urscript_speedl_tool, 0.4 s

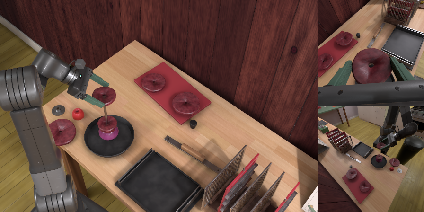R -195 1141 936, 76 64 -8, -11 0 -99, 81. Base. Camera 1420, 0 79 61, 100 0 0

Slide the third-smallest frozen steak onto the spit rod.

speedl(in_tool([-0.012, 0.006, -0.003, 0.00, 0.00, 0.00]), a=5)
rq_move(91)
set_base([0.000, 0.000, 0.000])
